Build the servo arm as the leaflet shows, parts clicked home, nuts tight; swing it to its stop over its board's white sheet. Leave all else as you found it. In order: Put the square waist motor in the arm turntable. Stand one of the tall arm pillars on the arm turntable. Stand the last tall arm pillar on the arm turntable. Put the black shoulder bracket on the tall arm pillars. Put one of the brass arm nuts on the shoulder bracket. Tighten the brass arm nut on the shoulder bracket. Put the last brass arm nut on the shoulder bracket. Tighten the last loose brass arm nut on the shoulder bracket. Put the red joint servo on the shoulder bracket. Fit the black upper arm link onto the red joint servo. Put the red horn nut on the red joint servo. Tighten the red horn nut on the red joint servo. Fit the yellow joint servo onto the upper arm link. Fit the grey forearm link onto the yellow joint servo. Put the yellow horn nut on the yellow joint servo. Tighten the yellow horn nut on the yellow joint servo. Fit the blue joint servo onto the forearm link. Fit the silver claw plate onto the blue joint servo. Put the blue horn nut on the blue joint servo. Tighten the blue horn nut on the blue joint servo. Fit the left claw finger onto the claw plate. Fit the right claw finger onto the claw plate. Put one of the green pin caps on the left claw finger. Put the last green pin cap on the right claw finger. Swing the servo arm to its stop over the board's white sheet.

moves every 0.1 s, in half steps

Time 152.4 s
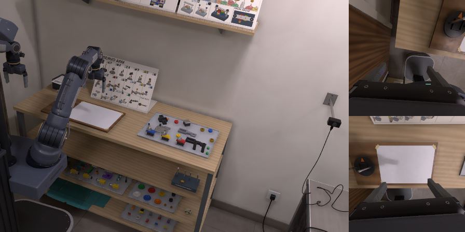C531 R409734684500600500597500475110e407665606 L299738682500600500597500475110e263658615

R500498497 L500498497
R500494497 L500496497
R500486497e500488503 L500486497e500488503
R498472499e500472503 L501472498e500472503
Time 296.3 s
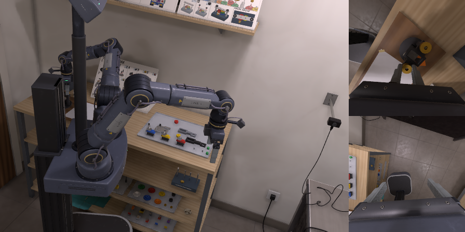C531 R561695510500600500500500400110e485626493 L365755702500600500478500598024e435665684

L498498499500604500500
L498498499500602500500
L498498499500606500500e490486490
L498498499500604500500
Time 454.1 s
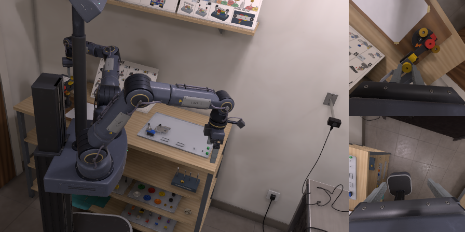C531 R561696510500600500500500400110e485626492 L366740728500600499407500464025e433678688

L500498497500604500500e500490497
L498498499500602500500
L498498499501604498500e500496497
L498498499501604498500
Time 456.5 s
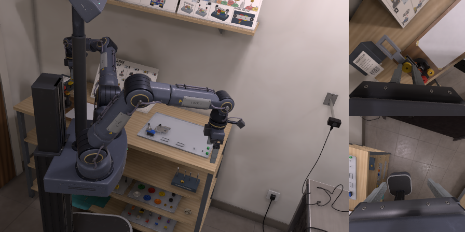C531 R561696510500600500500500400110e485626493 L366740728500600500527500404025e427665683

L500500497500604500500
L498500499500598500515
L498500499501562498509
hold
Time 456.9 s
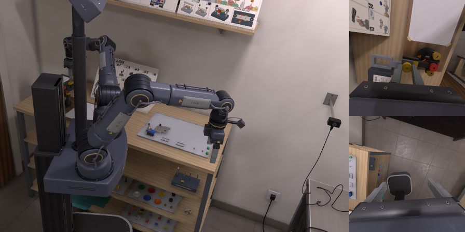C531 R561696510500600500500500400110e485626493 L366740728500600500471500404031e425662681

hold
L500498497502492501500
L498496496502456501500
L500494497500418500500e510510507
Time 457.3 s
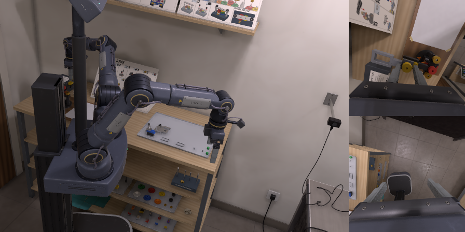C531 R561696510500600500500500400110e485626493 L366740728500600500494500400034e426662681

L500496497498400499500
L498498499500396500500
L498500499500398500500
L500500497500396500500e510516510
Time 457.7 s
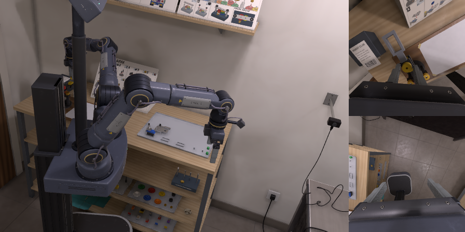C531 R561696510500600500500500400110e485626493 L366740728500600500558500418034e428665683

L500498497500396500500
L498498499500396500500
L498500499500396500500
L500500497500396500500
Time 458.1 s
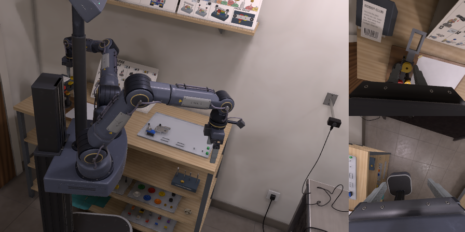C531 R561696510500600500500500400110e485626492 L366740728500600500600500493034e430667684

L500498497501398498500e507516508
L498498499500396500500
L498500499500398500500
L498498499500396500500
